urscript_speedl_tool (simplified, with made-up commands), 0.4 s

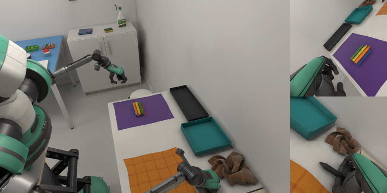R 210 806 378, -1 100 0, 95 0 30, 4, tips 18 32 106, 18 59 107, 6 44 71, -10 40 63, -21 39 56. L -200 661 964, 0 100 1, -100 0 2, 12, tips 18 -28 107, 17 -66 108, 6 -44 74, -10 -40 66, -21 -39 60. Base. Camera 802, -3 63 78, 100 5 0

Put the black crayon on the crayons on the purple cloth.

right: speedl(in_tool([0.000, -0.002, -0.005, 0.00, 0.00, 0.00]), a=5)
right: rq_move(254)
right: set_thumb([0.000, 0.000, 0.000])
right: set_index([0.001, -0.002, 0.000])
right: set_middle([0.000, 0.000, -0.008])
right: set_ring([0.000, 0.001, -0.006])
right: set_little([-0.002, 0.001, -0.005])
left: speedl(in_tool([0.000, 0.000, 0.000, 0.00, 0.00, 0.00]), a=5)
left: rq_move(224)
left: set_thumb([0.000, 0.000, 0.000])
left: set_index([0.000, 0.000, 0.000])
left: set_middle([0.000, 0.000, 0.000])
left: set_ring([0.000, 0.000, 0.000])
left: set_little([0.000, 0.000, 0.000])
set_base([0.000, 0.000, 0.000])
